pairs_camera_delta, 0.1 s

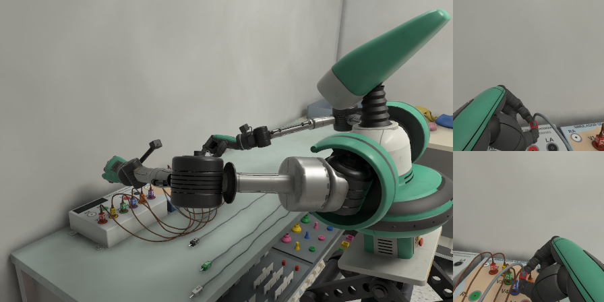R -79 27 1339, -68 73 0, -64 -59 49, 2, tips 15 35 124, 16 58 125, 6 45 63, -10 42 56, -22 42 51. L -310 77 1161, 1 42 91, 84 49 -23, 2, tips 16 -34 124, 16 -57 125, 6 -45 63, -10 -43 56, -22 -42 50. Base. Camera 1419, 2 -94 -34

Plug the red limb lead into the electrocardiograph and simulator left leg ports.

R: position x=-5 y=+7 z=+7 rotation rx=-2.9 ry=+1.8 rz=-3.7 grip=-2 thumb thumb_x=+1 thumb_y=+10 thumb_z=-3 index index_x=+2 index_y=-9 index_z=-3 middle middle_x=+0 middle_y=-1 middle_z=+1 ring ring_x=+0 ring_y=+0 ring_z=+0 little little_x=+0 little_y=+0 little_z=+0 | L: position x=-6 y=+5 z=+6 rotation rx=-3.0 ry=+1.1 rz=-3.2 grip=-2 thumb thumb_x=+1 thumb_y=-10 thumb_z=-3 index index_x=+2 index_y=+9 index_z=-4 ring ring_x=+0 ring_y=+1 ring_z=+0 little little_x=+0 little_y=+0 little_z=+0 | base forward=+0 left=+0 turn_left=+0.0
